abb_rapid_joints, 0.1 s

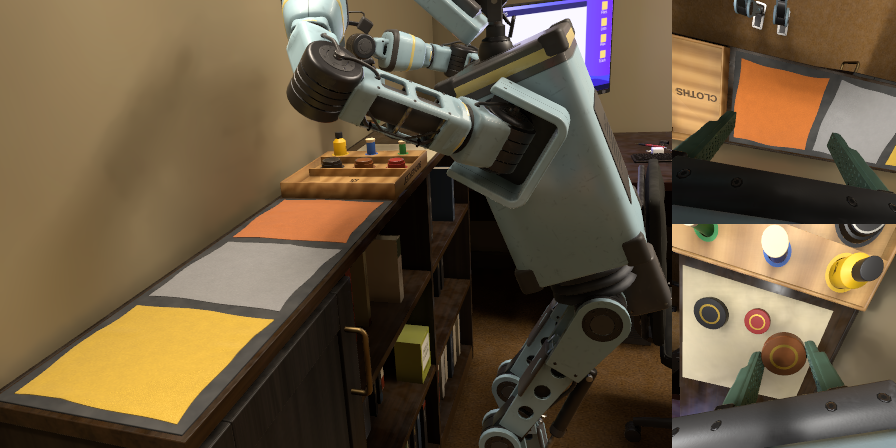R joints 126 55 -88 93 99 -105 98, 505 -350 111, -1 -1 -100, 86 50 -1, 50. L joints 140 41 -75 104 122 -115 73, 384 198 259, 0 0 -100, 0 100 0, 110. Torso joints 450. Base. Camera -106 1345 429, 38 -86 -33, -92 -37 -10
T_ROB_R: MoveAbsJ [126.4,55.5,-88.0,92.5,99.2,-104.6,98.1], vmax, fine, tool0;
T_ROB_R: g_MoveTo 49.8;
T_ROB_L: MoveAbsJ [140.5,41.1,-75.4,103.9,122.2,-115.4,73.1], vmax, fine, tool0;
T_ROB_L: g_MoveTo 110.0;
Set_torso [449.8];
Set_base [0.0,0.0,0.0];

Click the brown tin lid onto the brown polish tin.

T_ROB_R: MoveAbsJ [126.9,52.7,-88.2,96.9,101.7,-103.3,105.5], vmax, fine, tool0;
T_ROB_R: g_MoveTo 40.9;
T_ROB_L: MoveAbsJ [140.4,41.2,-75.5,104.0,122.2,-115.3,73.0], vmax, fine, tool0;
Set_base [-0.1,0.1,0.0];
